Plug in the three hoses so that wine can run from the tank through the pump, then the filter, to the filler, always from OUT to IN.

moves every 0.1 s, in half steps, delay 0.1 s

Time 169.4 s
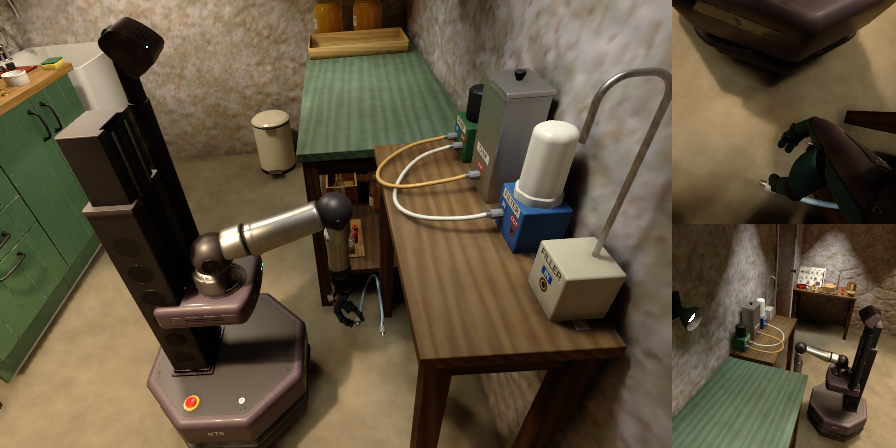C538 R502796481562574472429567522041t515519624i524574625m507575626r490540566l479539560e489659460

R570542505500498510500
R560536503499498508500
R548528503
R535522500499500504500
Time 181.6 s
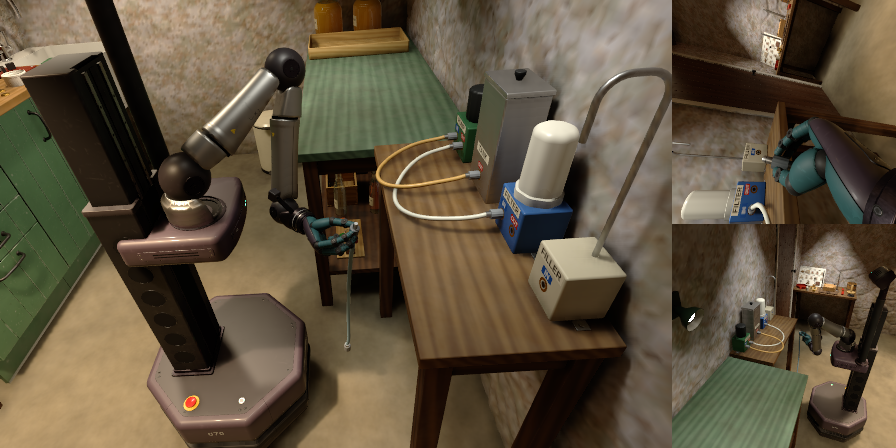C538 R498639426592468479490534406014t514530624i524558625m506561625r490543556l478542551e464569497

R500442498t506531488m499484492e500444500
R498442498e500442500
R498440498e500442500
R498440500e500440500
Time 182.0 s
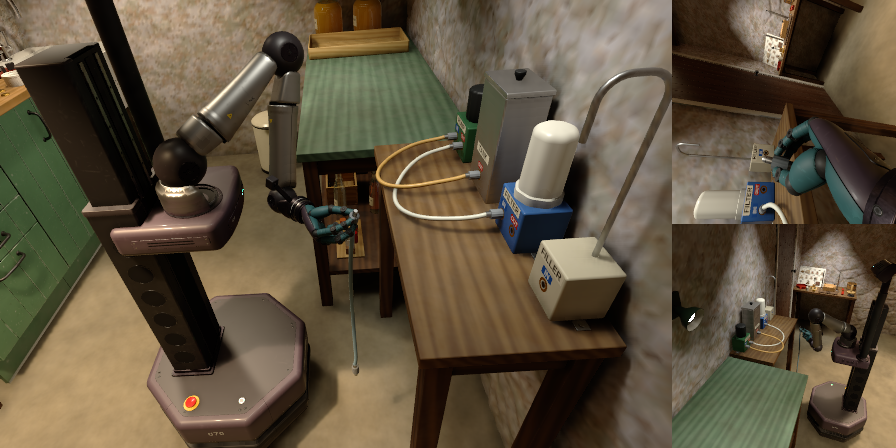C538 R498630426592468479490534406014t514530624i524558625m505561625r490543556l478542551e464560497

R498438500e500438500
R498438498e500438500
R498438498e500438500
R498438498e500440500
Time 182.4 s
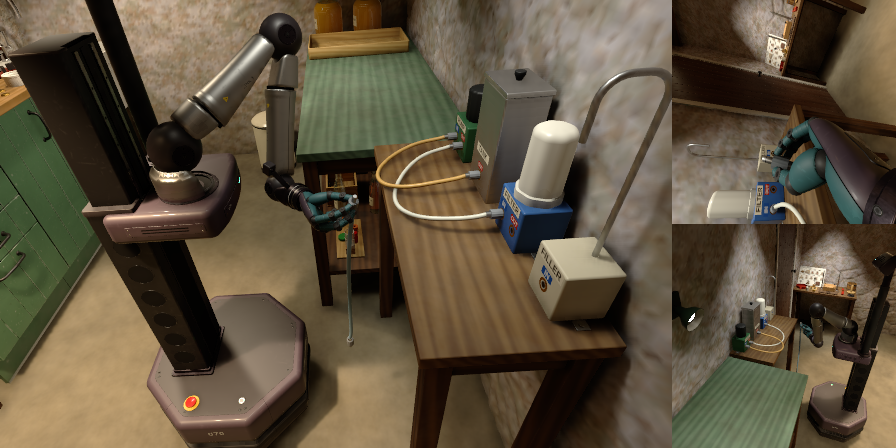C538 R498621426592468479490534406014t514530624i524558625m505560625r490543556l478542551e464550497

R498438498e500440500
R498440498e500440500
R498442498e500442500
R498448498e502448500
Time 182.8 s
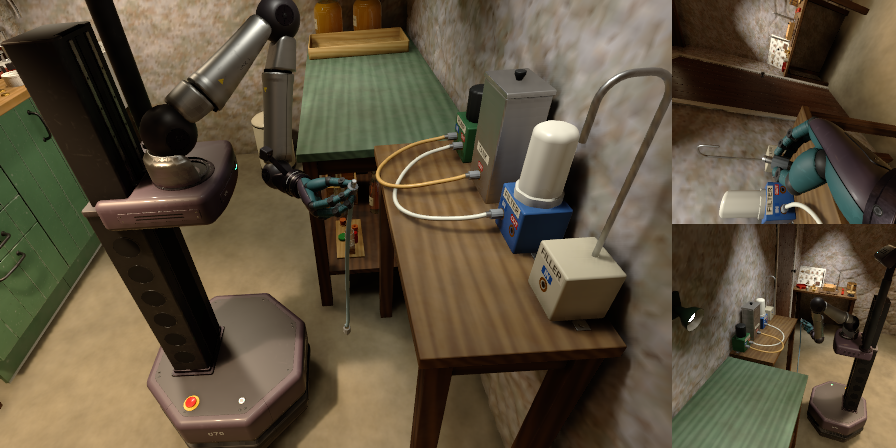C538 R498611426592468479490534406014t514530624i524558625m505560625r490543556l478542551e464541497

R498454498e506456501
R498462500e506466503
R498472500e504474503
R498482498e502482500
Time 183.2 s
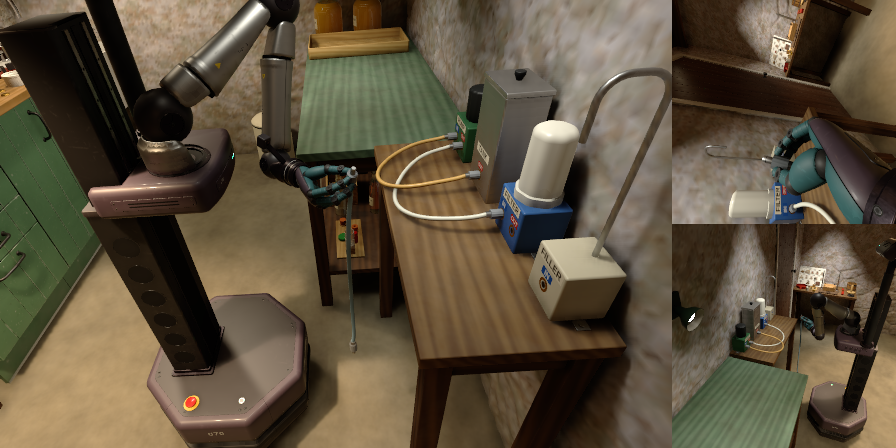C538 R498605426592468479490534406014t514530624i524558625m505561625r490543556l478542551e465535498

hold
hold
hold
hold
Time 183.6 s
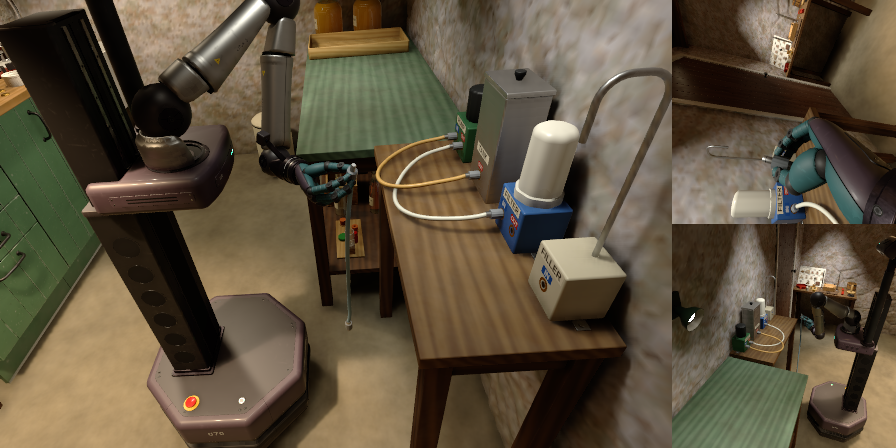C538 R499604426592468479490534406014t514530624i524558625m505560625r490543556l478542551e465534498

hold
hold
hold
hold
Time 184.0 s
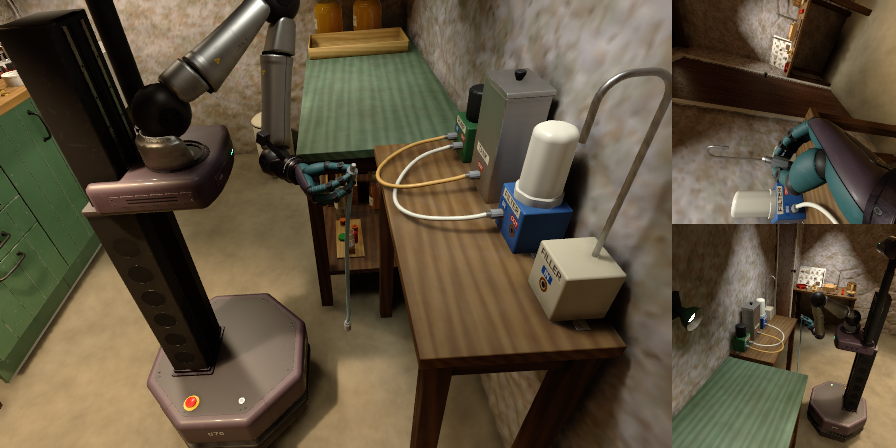C538 R499604426592468479490534406014t514530624i524558625m505560625r490543556l478542551e465534498

hold
hold
hold
hold
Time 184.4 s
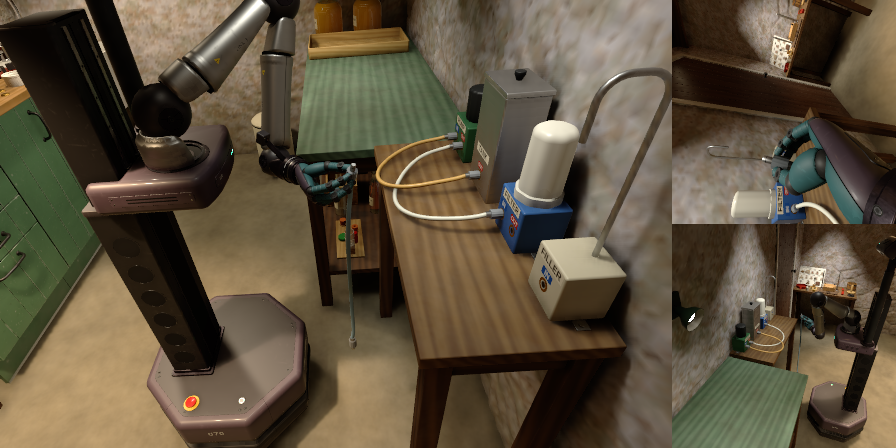C538 R499604426592468479490534406014t514530624i524558625m505561625r490543556l478542551e465534498

hold
hold
hold
hold
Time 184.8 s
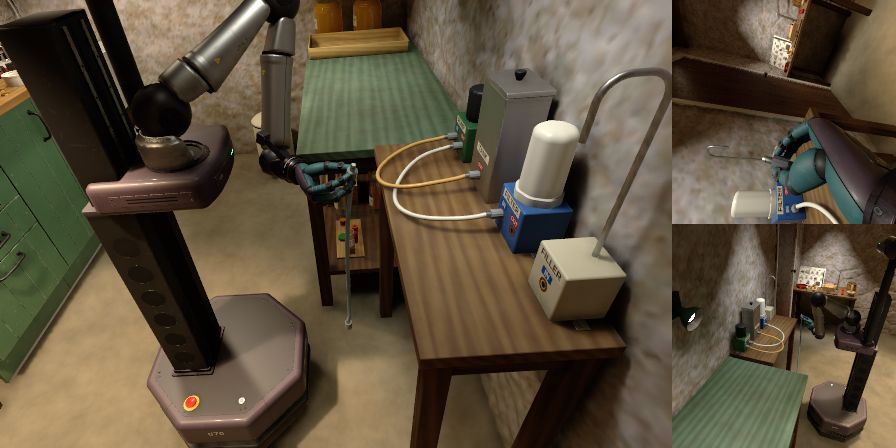C538 R499604426592468479490534406014t514530624i524558625m505560625r490543556l478542551e465534498

hold
hold
hold
hold
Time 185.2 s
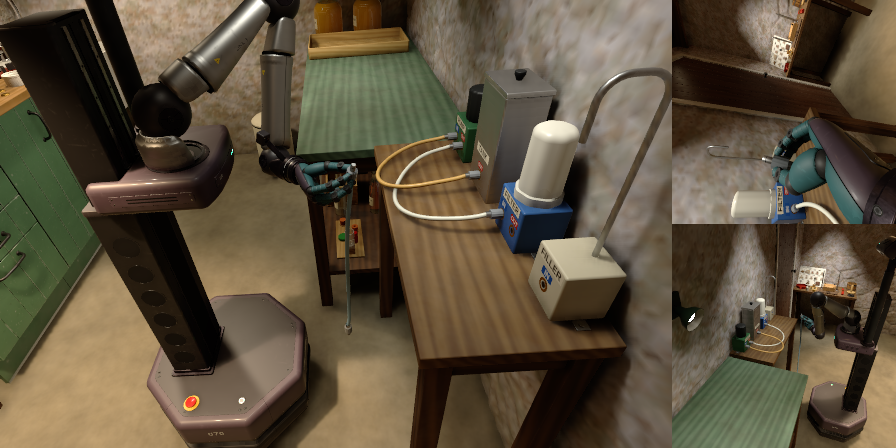C538 R499604426592468479490534406014t514530624i524558625m505560625r490543556l478542551e465534498

hold
hold
hold
hold
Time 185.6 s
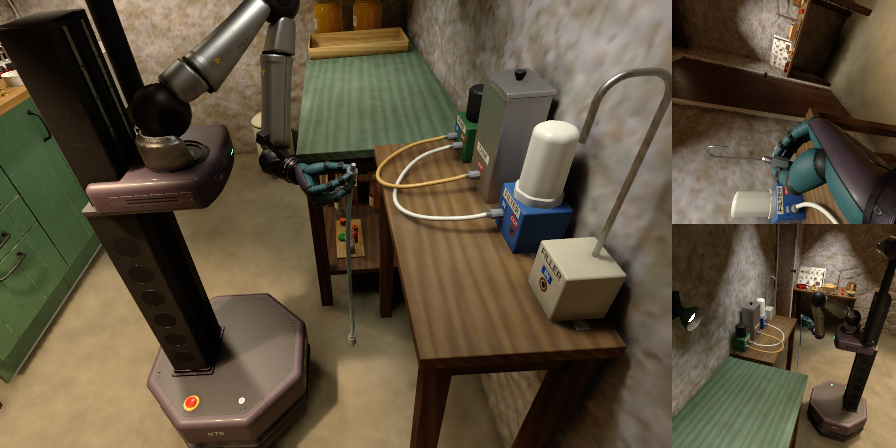C538 R499604426592468479490534406014t514530624i524558625m505561625r490543556l478542551e465534498

hold
hold
hold
hold
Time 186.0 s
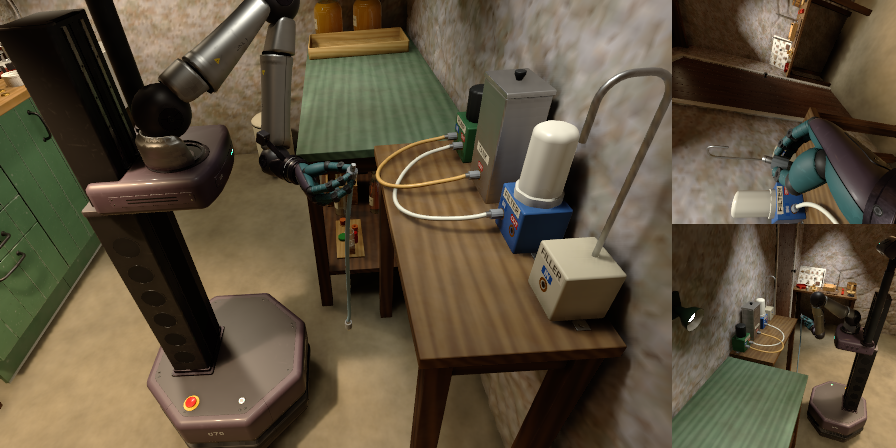C538 R499604426592468479490534406014t514530624i524558625m505560625r490543556l478542551e465534498

hold
hold
hold
hold
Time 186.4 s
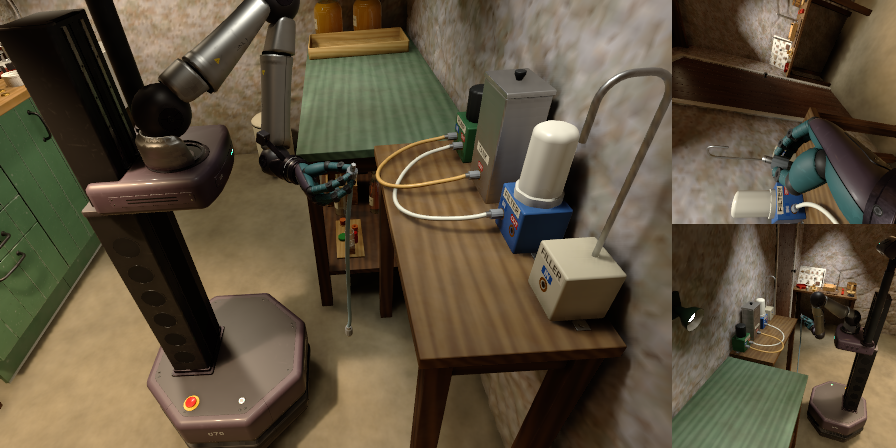C538 R499604426592468479490534406014t514530624i524558625m505560625r490543556l478542551e465534498

hold
hold
hold
hold
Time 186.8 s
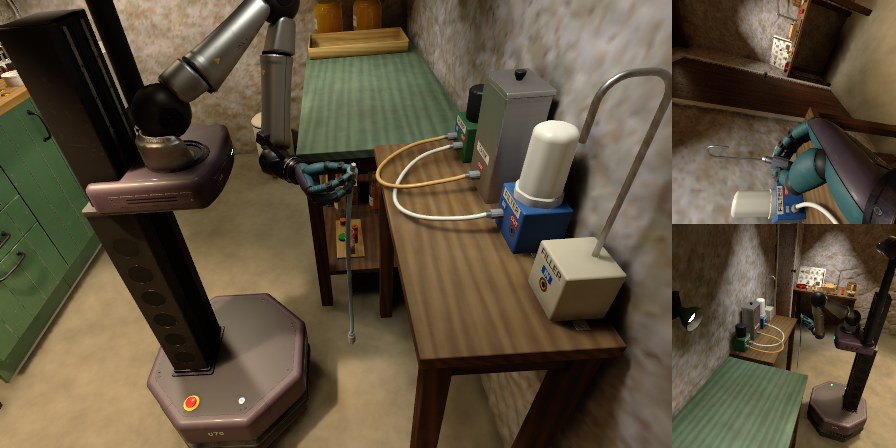C538 R499604426592468479490534406014t514530624i524558625m505560625r490543556l478542551e465534498

hold
hold
hold
hold
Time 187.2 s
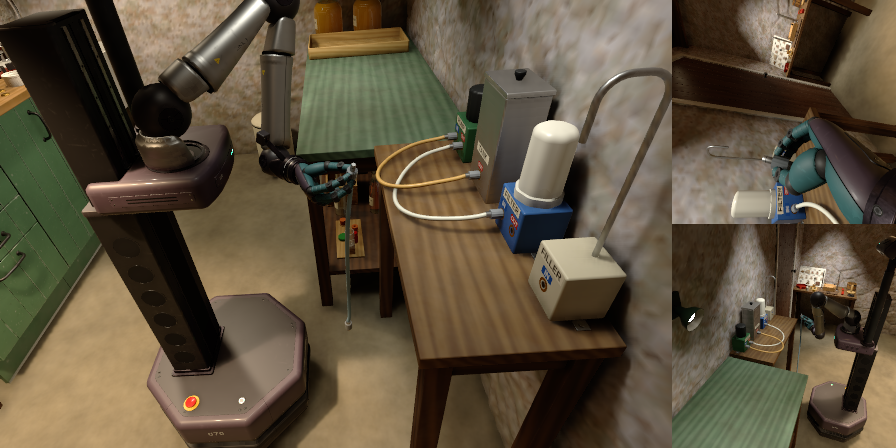C538 R499604426592468479490534406014t514530624i524558625m505560625r490543556l478542551e465534498

hold
hold
hold
hold
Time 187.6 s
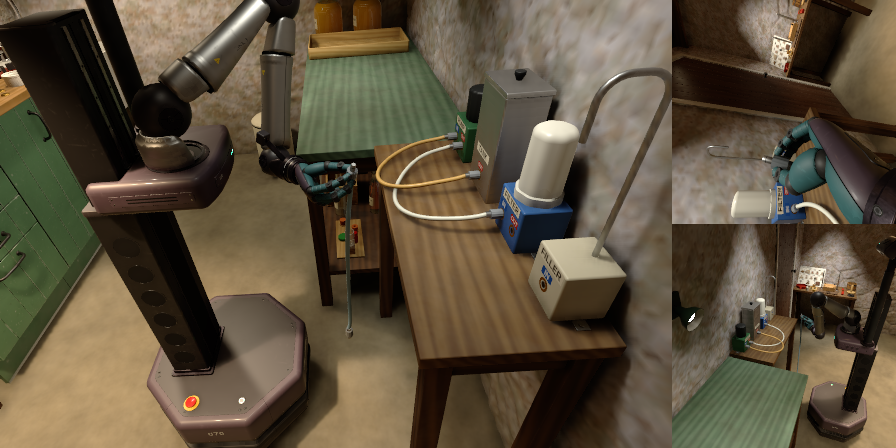C538 R499604426592468479490534406014t514530624i524558625m505560625r490543556l478542551e465534498

hold
hold
hold
hold
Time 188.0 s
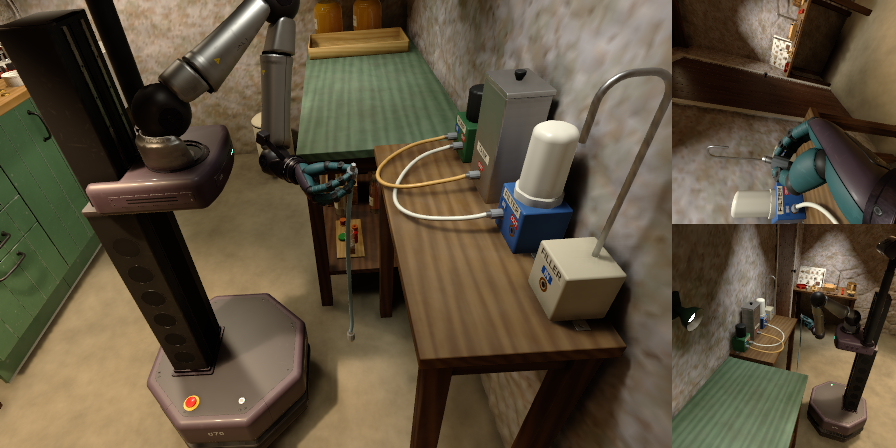C538 R499604426592468479490534406014t514530624i524558625m505560625r490543556l478542551e465534498

hold
hold
hold
hold
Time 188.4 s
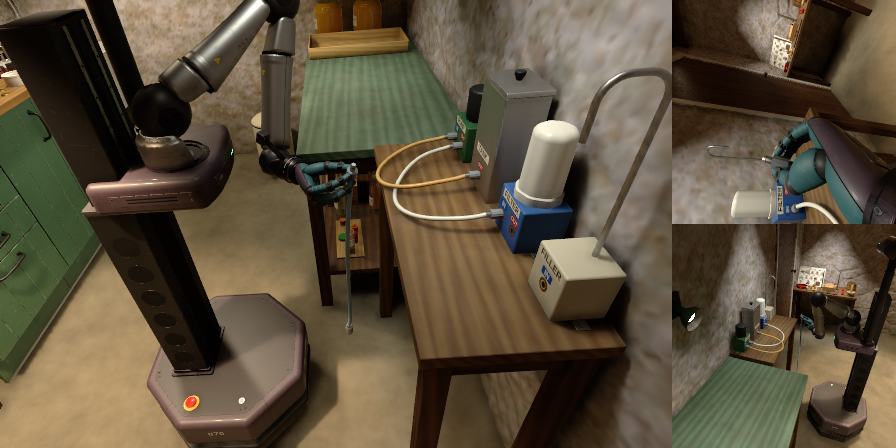C538 R499604426592468479490534406014t514530624i524558625m505560625r490543556l478542551e465534498

hold
hold
hold
hold
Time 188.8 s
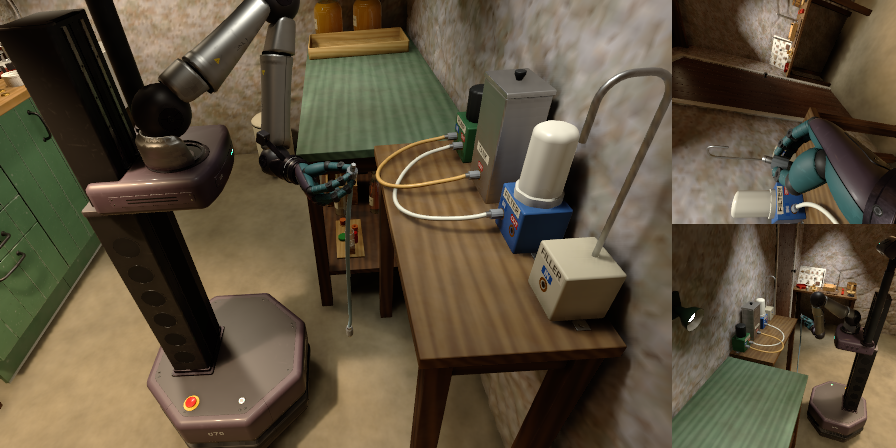C538 R499604426592468479490534406014t514530624i524558625m505560625r490543556l478542551e465534498

hold
hold
R501494486495506503500
R504492468491512506500
R510486447486520512500
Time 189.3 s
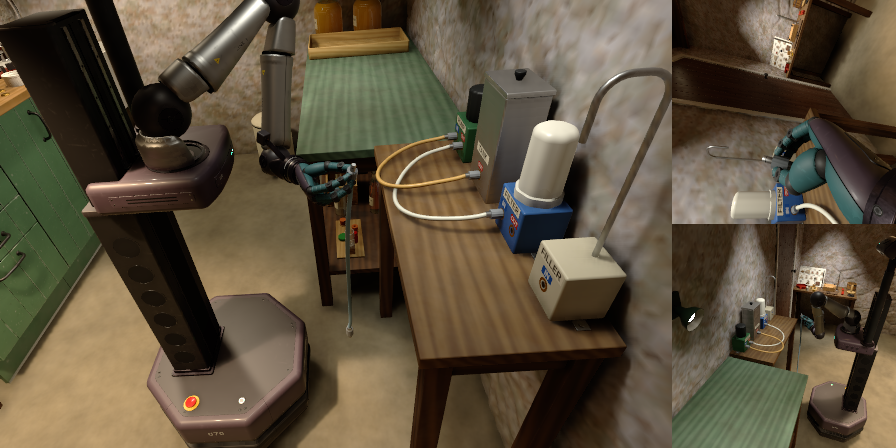C538 R499604424592469477488532406014t514530624i524558625m505560625r490543556l478542551e465534497

R515484430481526515500
R519480418476530518500
R521480410474534520500
R523480409472534521500
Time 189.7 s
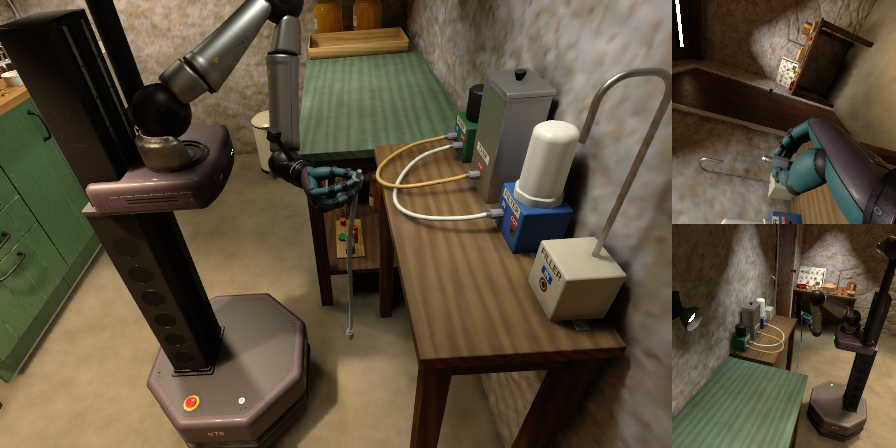C538 R502601412591473467471519406014t514530624i524558625m505560625r490543556l478542551e469533492

R527482407472536521500
R533482409474534522500
R541482412476534520500
R548484415478530520500
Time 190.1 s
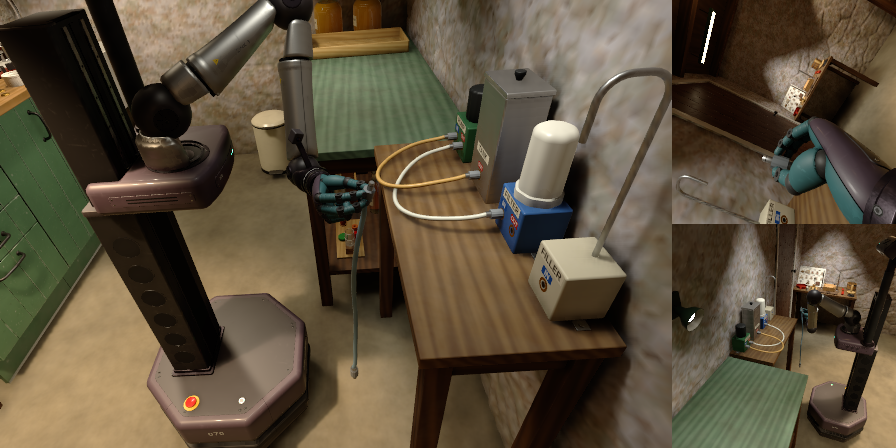C538 R507599398586478454453500412014t515530624i524558625m505560625r490543556l478542551e474536485

R553484420480528521500t504531487i497483493
R563486426483526523500
R568488431486524522500
R574490439488522522500
